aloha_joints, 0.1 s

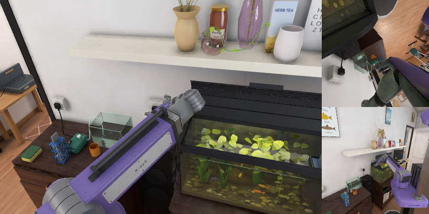R joints 73 102 12 57 -102 152, 378 -416 384, 98 -11 -17, -4 70 -71, 89, tips 15 -4 122, 21 99 120, 4 100 123, -12 100 120, -28 98 100. Torso joints 687. Camera -392 -76 980, 74 -34 -58, -45 -89 -6
[1.276, 1.777, 0.012, 0.997, -1.787, 2.650, 0.95, 0.015, -0.004, 0.122, 0.021, 0.099, 0.120, 0.004, 0.100, 0.123, -0.012, 0.100, 0.120, -0.028, 0.098, 0.100, 0.687]

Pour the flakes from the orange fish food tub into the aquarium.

[1.122, 1.749, 0.012, 0.874, -1.743, 2.705, 0.86, 0.015, 0.000, 0.122, 0.021, 0.098, 0.120, 0.004, 0.099, 0.123, -0.012, 0.095, 0.120, -0.028, 0.093, 0.103, 0.687]
